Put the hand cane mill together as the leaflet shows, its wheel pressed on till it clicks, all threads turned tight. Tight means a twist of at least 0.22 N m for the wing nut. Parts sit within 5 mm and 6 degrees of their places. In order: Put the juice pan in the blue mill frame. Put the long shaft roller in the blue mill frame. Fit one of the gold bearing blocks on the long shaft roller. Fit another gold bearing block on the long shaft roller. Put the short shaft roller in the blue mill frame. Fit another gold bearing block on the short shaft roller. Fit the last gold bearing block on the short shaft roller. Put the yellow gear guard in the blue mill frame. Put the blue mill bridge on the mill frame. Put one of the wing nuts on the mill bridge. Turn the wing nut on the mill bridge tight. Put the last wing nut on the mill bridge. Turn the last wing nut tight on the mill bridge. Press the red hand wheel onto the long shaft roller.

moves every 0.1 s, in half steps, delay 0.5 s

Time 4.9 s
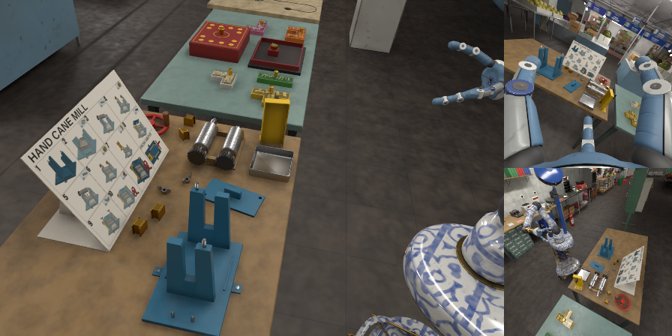C540 R626601457400507494495513599142t500418647i571541647m429541647e694562387

hold
R500494500
R500482500e500482500
R500466500e500464500
R500452500e499456498
R500448500e497456497
R500452500e499456498
R500456500e500458500
R500462500e501460502
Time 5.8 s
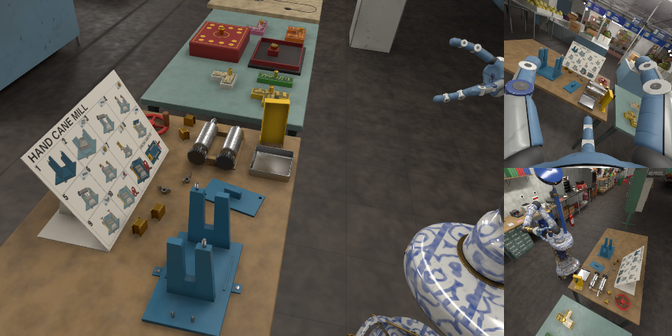C540 R626598457400507494495512599142t500418647i571541647m429541647e694561387

R500472500e505462506
Re505478506
hold
hold
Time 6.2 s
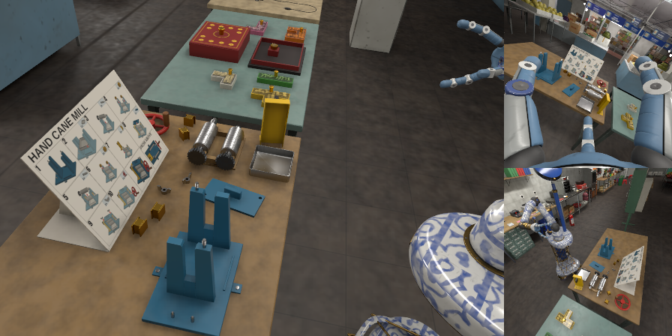C540 R626587457400507494495513599142t500418647i571541647m429541647e693551387

hold
hold
R492504499498498491500t500503500i497499500m503498500
R483512499496496483500t500509500i493496500m507496500
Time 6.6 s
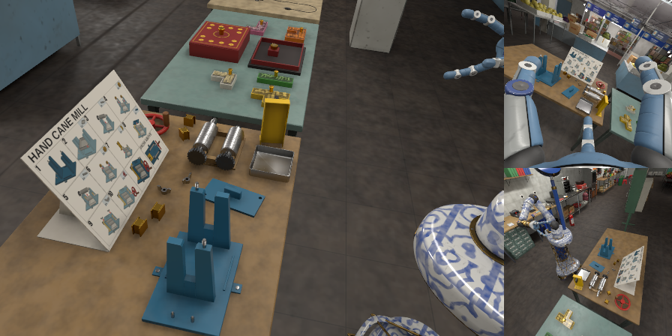C540 R626583457400506494495513599142t500418647i571541647m429541647e694544388

R472524501492494470500t500512500i490494500m510494500
R464534502489492457500t500510500i491494500m509495500
R456544504488490444500t500508500i491495500m509495500
R453552507488492434500t500506500i491495500m509495500
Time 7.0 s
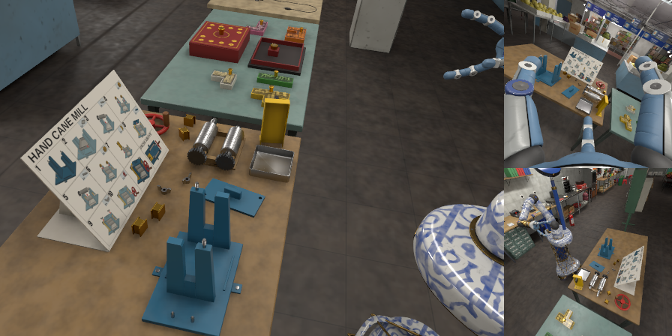C540 R626583457400507494494513599142t500418647i571541647m429541647e694544388

R455556512488496428500t500505500i491495500m509495500
R458558518492500427500t500506500i491495500m509495500
R459558525498504428500t500507500i491495500m509495500
R457556530504506428500t500507500i491494500m509494500
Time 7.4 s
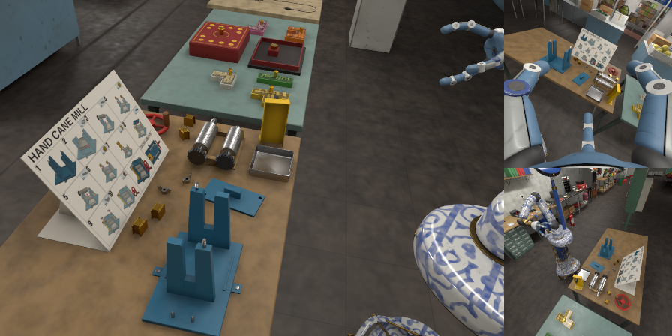C540 R620590457406532487494521598122t500431647i560534647m440534647e684540389

R452554533509508428500t500508500i490494500m510494500
R449554539516508430500t500508500i490494500m510494500
R442552540522508436500t500508500i490494500m510494500
R436552539527508442500t500508500i489494500m511494500
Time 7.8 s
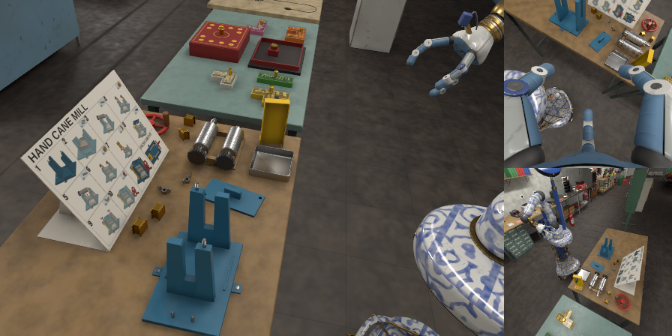C540 R611603460436574481504528596101t500438647i549528647m451528647e665535394

R425554539530506450500t500510500i489494500m511494500
R415556537534502457500t500512499i489494499m511494499e371550495
R407562530535500464500t500512499i489493499m512493499
R402568524536498471500t500513500i495497500m505497500
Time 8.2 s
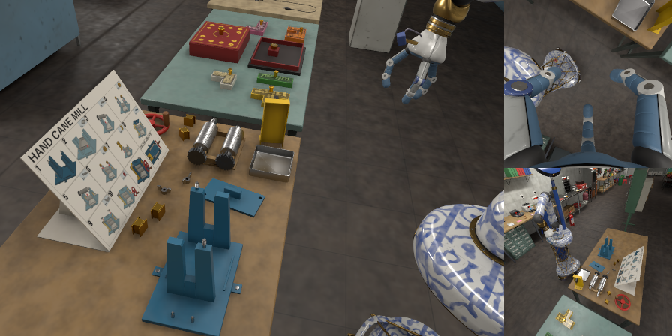C540 R602616468482598491521513597077t500448647i538522647m462522647e645536400

R397574515534496481500t500512500i496498500m504498500
R395578507532492488500t500511500i497498500m503498500
R394580497529490496500t500503499i493496498m507496498
R397584488524490500500t500513494i478487489m522488489
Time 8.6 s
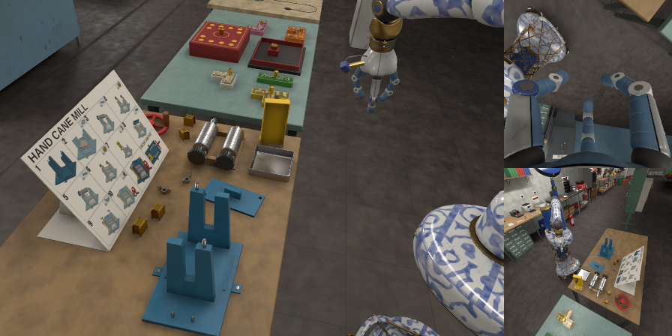C540 R587628477518598513524483596049t500461647i525515647m474515647e618544402

R402586482521492506500t500504500i499500500m501500500
R405588473518492508500t500510497i491495495m509494495
R413586467513492512500t500495503i511506505m489506505
R419584464510492515500t500497502
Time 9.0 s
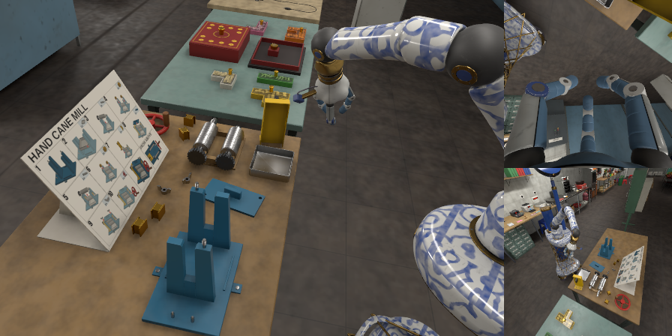C540 R565644480530588536516458589031t500475646i520511647m480511647e595560398

R432574464507494515500
R444564466505494512500
R457550471502496511500
R466540476501498510500
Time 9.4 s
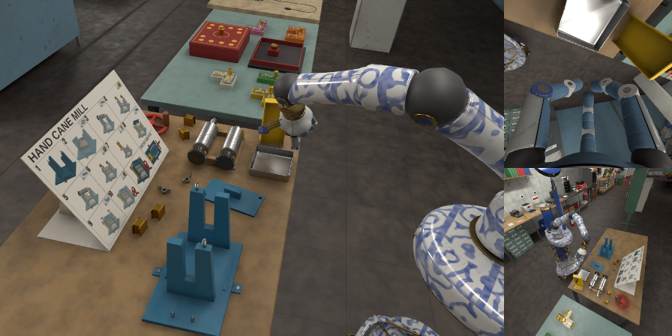C540 R543662476525583550513446583009t500483644i509506642m491505642e581577393

R478526484501498507500
R488516489500498506500
R495506494
hold
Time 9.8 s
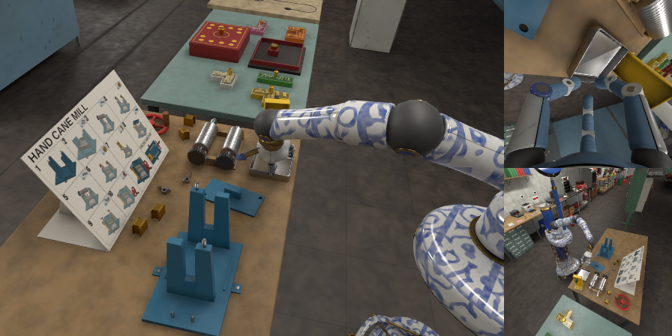C540 R529678469516582555514443581026t500479646i518510646m482510646e575590388

hold
hold
hold
hold
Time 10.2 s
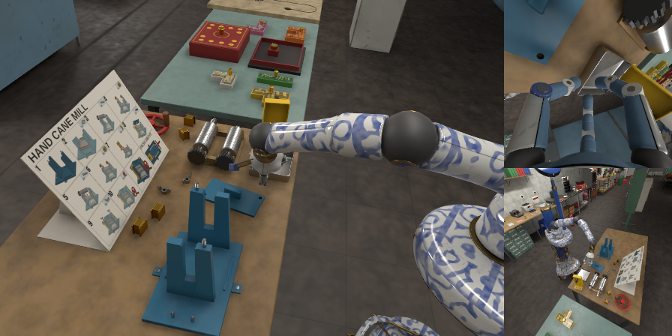C540 R524683466511583555516444581026t500479647i518510646m482510646e574595386

R501498502
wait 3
R505506512
R513516524
R515530529
R509538529
R507536526
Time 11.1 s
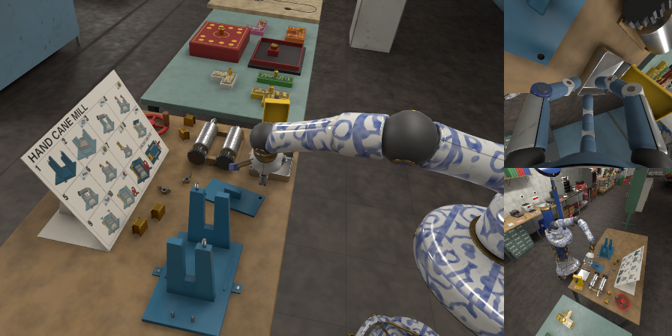C540 R524683466511583555516444581026t500479647i518510646m482510646e574594386

R504530520
R505522515
R504516510
hold
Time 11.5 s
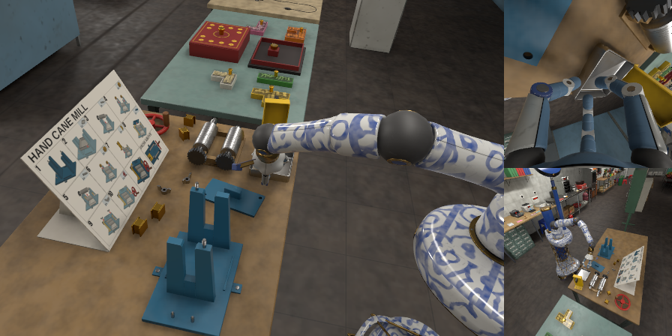C540 R527687470511583555516444581026t500479647i518510646m482510646e573596389

hold
hold
hold
Rt500503500i498499500m502499500
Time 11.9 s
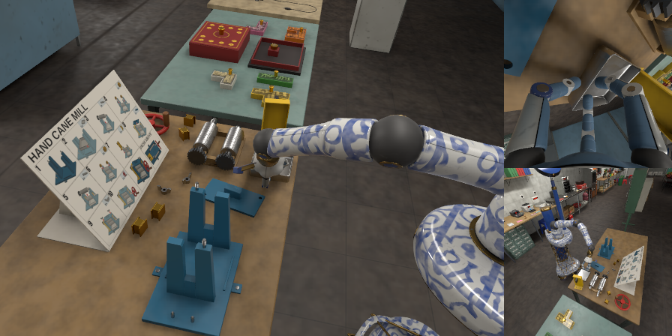C540 R528693475511583555516444581026t500479647i518510646m482510646e572601393

R500500500t500505500i496498500m504498500
hold
Rt500505500i496498500m504498500
Rt500505500i496498500m504498500
Rt500505500i496498500m504497500
Rt500505500i496497500m504497500
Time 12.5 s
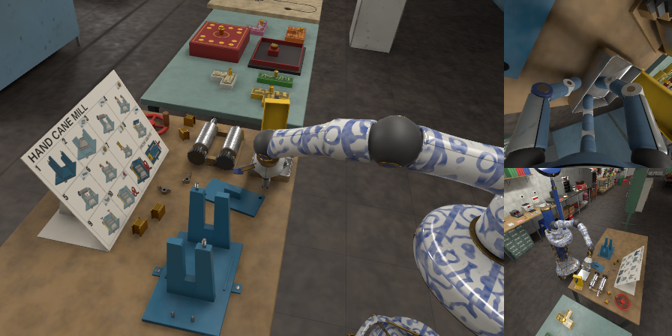C540 R528694475511583555516444581024t500480647i518510646m482510646e572602393

Rt500499500i495497500m505497500
Rt500499500i495497500m505497500
Ri494496499m506496499
Ri494496499m506496499
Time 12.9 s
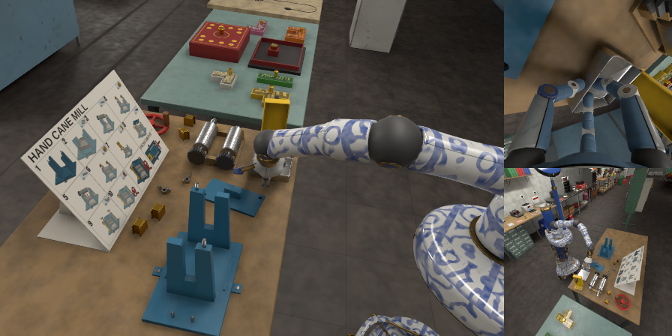C540 R528694475511583555516444581014t500486647i513508647m487508647e572602393

Rt500507497i491494495m509494495
hold
Rt500508497i492495495m508494495
Rm507495495
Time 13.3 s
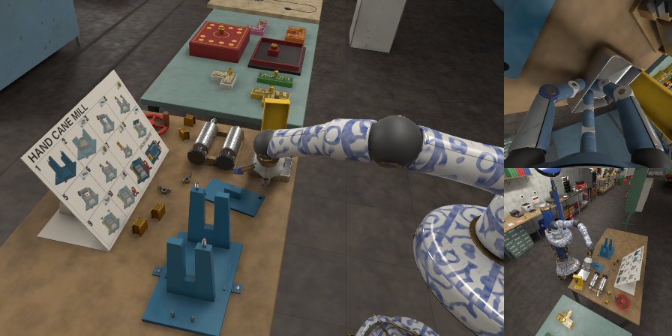C540 R528694475511583555516444581008t500486647i509506648m491506648e572602393

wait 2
R501482502
R500462500
R498444494
R494432484502496499500
R488426462502484499500
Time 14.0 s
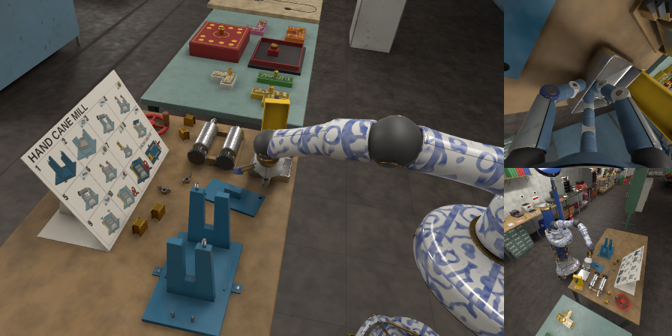C540 R528694475511583555516444581003t500487647i506505647m494505647e572602393

R483420443500470500500
R478412426500460500500
R476406420500454500500
R476402417502450499500
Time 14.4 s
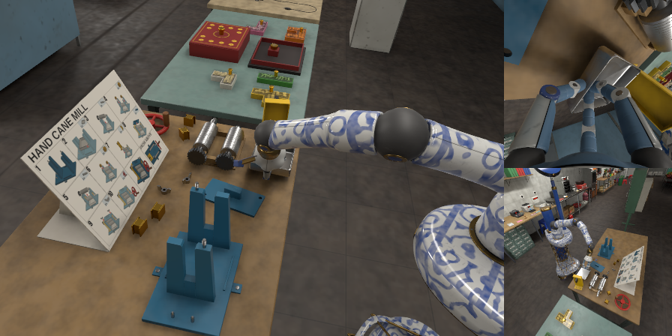C540 R527685474511583555516444581003t500488647i506505647m493505647e573597392

R476402417502446499500
R476404417500440500500
R475408419499436498500
R472420413499432498500
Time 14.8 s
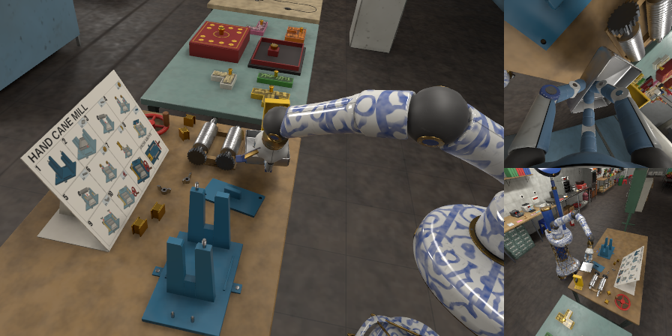C540 R523668461497583556496444583003t500487647i506505647m493505647e579581383

R470436404500432500500
R466458394500438500500
R461476385498446501500
R461494385497452500500
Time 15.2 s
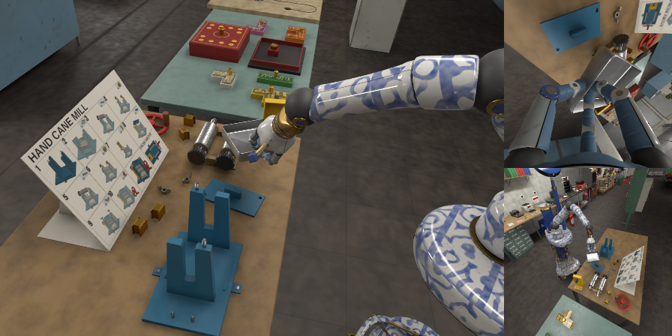C540 R517647443474583550462444573003t500488647i506505647m493505647e595561377

R465506393497456500500
R468512406498462501500
R470512417498470501500
R478510432498478501500
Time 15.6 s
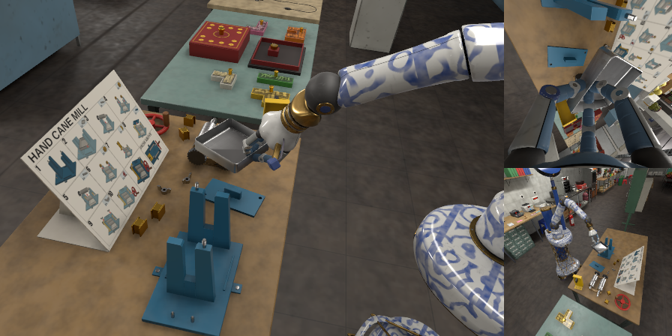C540 R510635420454583533432444547003t500488647i506505647m493505647e608549380

R484506448500484500500
R488502465500488500500
R493502477
R496502490498498501500
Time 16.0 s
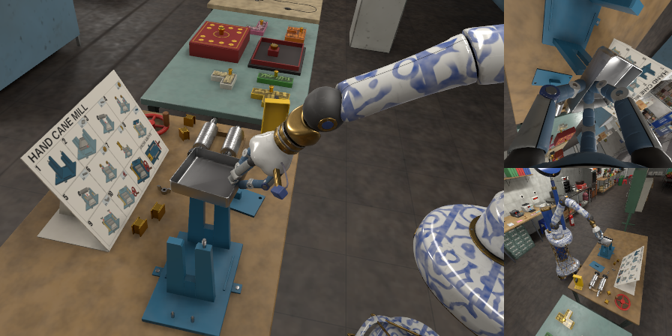C540 R502636398446583517421444524003t500488647i506505647m493505647e609549381

hold
hold
hold
hold
